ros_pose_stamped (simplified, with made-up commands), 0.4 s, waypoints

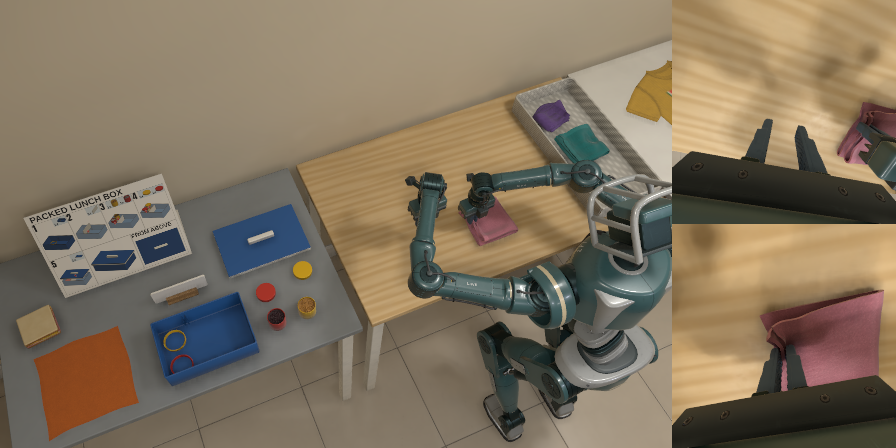R 461 155 825, 1 -3 -100, 4 -100 3, 9. L 462 350 928, 0 0 -100, 4 -100 0, 32. Base. Camera -409 993 2601, 49 -19 -85, -38 -93 -1
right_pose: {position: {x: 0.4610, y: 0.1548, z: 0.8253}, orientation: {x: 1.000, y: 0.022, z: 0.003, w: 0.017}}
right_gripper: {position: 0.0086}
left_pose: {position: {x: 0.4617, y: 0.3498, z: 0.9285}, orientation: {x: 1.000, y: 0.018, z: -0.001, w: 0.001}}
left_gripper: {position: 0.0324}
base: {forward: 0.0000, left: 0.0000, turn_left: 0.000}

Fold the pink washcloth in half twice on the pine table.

right_pose: {position: {x: 0.4622, y: 0.1429, z: 0.8428}, orientation: {x: 1.000, y: 0.022, z: 0.002, w: -0.013}}
right_gripper: {position: 0.0057}
left_pose: {position: {x: 0.4621, y: 0.3498, z: 0.9282}, orientation: {x: 1.000, y: 0.018, z: -0.001, w: 0.001}}
base: {forward: 0.0000, left: -0.0001, turn_left: 0.000}
